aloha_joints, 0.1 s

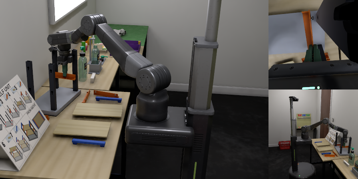R joints 38 72 32 0 75 -28, 600 -501 919, 0 0 -100, -18 -98 0, 1. Torso joints 525. Base. Camera 37 1530 1669, 7 -92 -37, -100 -8 3
[0.660, 1.264, 0.562, 0.004, 1.313, -0.482, 0.01, 0.525, 0.000, 0.000, 0.000]

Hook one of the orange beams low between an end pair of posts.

[0.664, 1.263, 0.560, -0.006, 1.311, -0.484, 0.00, 0.525, 0.000, 0.000, 0.000]
